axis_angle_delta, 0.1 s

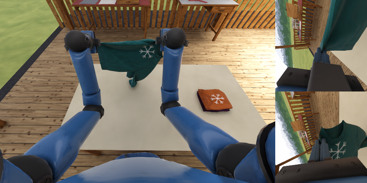R 689 -165 423, 85 0 -53, -53 0 -85, 6. L 683 198 425, 85 0 -53, -53 0 -85, 4. Base. Head -3 54. Camera 103 -4 761, 58 -3 -81, -5 -100 0

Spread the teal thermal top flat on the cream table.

right position: -2.0 0.0 -2.3; rotation: 0.05 1.00 0.00 1.5; gripper: 0.4
left position: -2.0 0.0 -2.3; rotation: 0.05 1.00 0.00 1.0; gripper: 0.0
base: 0.0 0.0 0.0
